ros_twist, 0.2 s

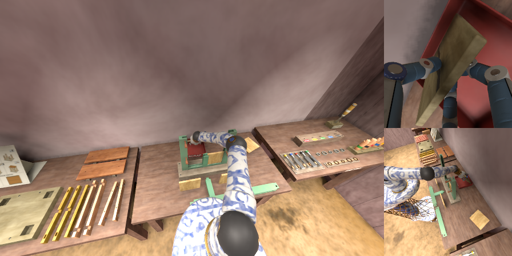R 755 -19 87, 56 -3 -83, -83 6 -56, 13, tips 0 -18 145, 9 9 143, -8 10 143. Base. Head -10 43. Camera 22 136 942, 72 -13 -68, -18 -98 0

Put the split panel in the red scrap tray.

twist: {linear: {x: -0.018, y: 0.002, z: 0.014}, angular: {x: -0.03, y: 0.01, z: -0.01}}
gripper: {position: 0.029}
thumb: {thumb_x: 0.000, thumb_y: -0.007, thumb_z: 0.002}
index: {index_x: 0.023, index_y: 0.006, index_z: 0.008}
middle: {middle_x: -0.026, middle_y: 0.001, middle_z: 0.008}
cmd_vel: {linear: {x: 0.000, y: 0.000}, angular: {z: 0.00}}
head: {pan: 0.00, tilt: 0.00}
